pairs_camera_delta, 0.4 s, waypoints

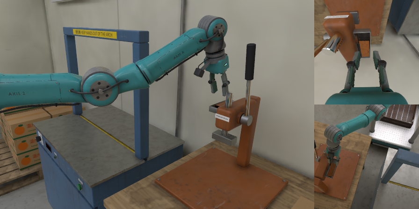R 233 -54 855, 25 81 53, -67 -25 70, 36. Camera 602, 1 -94 -34

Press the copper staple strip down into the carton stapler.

position x=-31 y=-36 z=-20 rotation rx=+0.0 ry=-0.1 rz=+0.1
